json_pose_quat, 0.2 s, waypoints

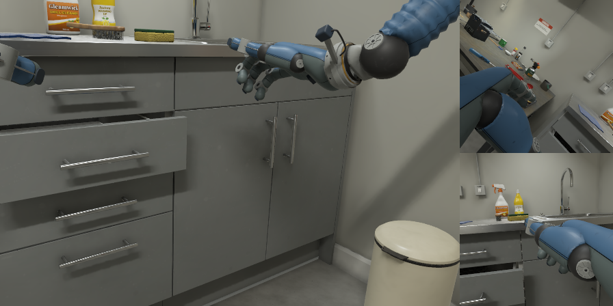R 815 -325 178, 57 44 -69, 82 -41 41, 0, tips 106 152 127, 41 130 168, 9 135 177, -24 127 169. L 621 244 285, 75 -60 -29, -64 -76 -8, 154, tips 26 17 196, 37 -167 199, 7 -168 200, -22 -169 194. Camera 111 263 324, 75 -59 -28, -61 -79 5
{"right": {"position": [0.815, -0.325, 0.178], "rotation": [0.011, -0.743, -0.544, -0.391], "gripper": 0.000, "thumb": [0.106, 0.152, 0.127], "index": [0.041, 0.130, 0.168], "middle": [0.009, 0.135, 0.177], "ring": [-0.024, 0.127, 0.169]}, "left": {"position": [0.621, 0.244, 0.285], "rotation": [0.173, 0.747, -0.298, 0.569], "gripper": 0.154, "thumb": [0.026, 0.017, 0.196], "index": [0.037, -0.167, 0.199], "middle": [0.007, -0.168, 0.200], "ring": [-0.022, -0.169, 0.194]}}

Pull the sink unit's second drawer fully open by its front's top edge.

{"right": {"position": [0.872, -0.269, 0.149], "rotation": [-0.131, -0.708, -0.603, -0.344], "index": [0.041, 0.129, 0.167]}, "left": {"rotation": [0.174, 0.746, -0.299, 0.570]}}
